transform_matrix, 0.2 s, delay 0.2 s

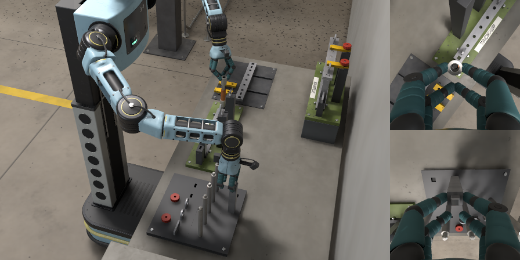R 572 -358 137, 0 -1 -100, 0 -100 1, 20, tips 18 -18 131, 19 19 131, -19 15 130, -19 -14 130. L 402 175 163, 21 -28 -94, -82 -57 -1, 15, tips 18 16 129, 19 -16 130, -19 -5 126, -19 5 126. Base. Camera 778 -1360 1319, -23 70 -68, 95 31 0
right matrix: 1.000 0.001 0.000 0.572 0.001 -1.000 -0.007 -0.358 0.000 0.007 -1.000 0.137; gripper: 0.020; thumb: 0.018 -0.018 0.131; index: 0.019 0.019 0.131; middle: -0.019 0.015 0.130; ring: -0.019 -0.014 0.130
left matrix: 0.534 -0.820 0.208 0.402 -0.771 -0.573 -0.279 0.175 0.348 -0.012 -0.937 0.163; gripper: 0.015; thumb: 0.018 0.016 0.129; index: 0.019 -0.016 0.130; middle: -0.019 -0.005 0.126; ring: -0.019 0.005 0.126
base: 0.000 0.000 0.000

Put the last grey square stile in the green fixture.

right matrix: 1.000 0.000 -0.002 0.572 0.000 -1.000 -0.007 -0.359 -0.002 0.007 -1.000 0.136; gripper: 0.002; thumb: 0.018 0.011 0.114; index: 0.019 -0.024 0.102; middle: -0.019 -0.021 0.105; ring: -0.019 0.022 0.105
left matrix: 0.533 -0.820 0.210 0.402 -0.770 -0.573 -0.280 0.175 0.350 -0.013 -0.937 0.135; gripper: 0.000; thumb: 0.018 -0.007 0.118; index: 0.019 0.021 0.107; middle: -0.019 0.018 0.111; ring: -0.019 -0.018 0.110
